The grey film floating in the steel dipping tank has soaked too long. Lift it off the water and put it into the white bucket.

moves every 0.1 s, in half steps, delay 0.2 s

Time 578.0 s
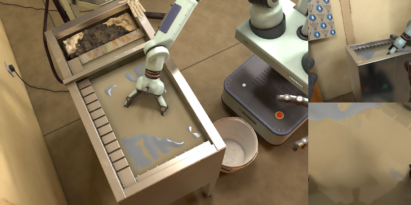C564 R458839402475578442408500539130t500422676i515575678m485575678e529752504 L588791368401507486486505599152t500592677i515409678m485409678e696726431

R500500500t500503500i500495500m500495500
Rt500503500i500495500m500494500
Rt500504500i500495500m500495500
Rt500504500i500495500m500494500
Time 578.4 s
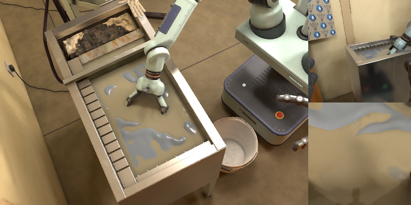C564 R458839402475578442408500539119t500427677i515568678m485568678e529752504 L588791368401507486486505599152t500592677i515409678m485409678e696726431

Rt500504500i500494500m500494500
Rt500504500i500494500m500494500
Rt500504500i500494500m500494500
Rt500504500i500494500m500494500
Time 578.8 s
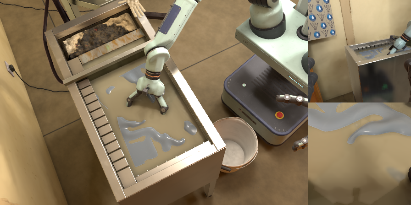C564 R458839402475578442408500539109t500431676i515563678m485562678e529752504 L588791368401507486486505599152t500592677i515409678m485409678e696726431

Rt500505500i500494500m500494500
Rt500505500i500494500m500494500
Rt500505500i500495500m500494500
Rt500505500i500495500m500495500
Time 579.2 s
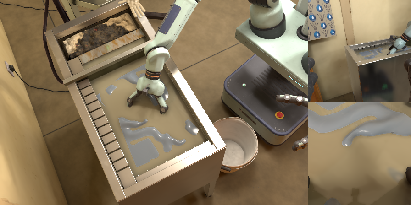C564 R458839402475578442408500539096t500436676i515555678m485555678e529752504 L588791368401507486486505599152t500592677i515409678m485409678e696726431

Rt500505500i500495500m500495500
Rt500505500i500495500m500495500
Rt500505500i500495500m500495500
Rt500505500i500495500m500495500
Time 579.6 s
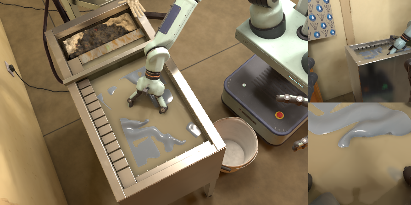C564 R458839402475578442408500539086t500441676i515550678m485550678e529752504 L588791368401507486486505599152t500592677i515409678m485409678e696726431

Rt500505500i500495500m500495500
Rt500505500i500495500m500495500
Rt500505500i500495500m500495500
Rt500505500i500495500m500495500
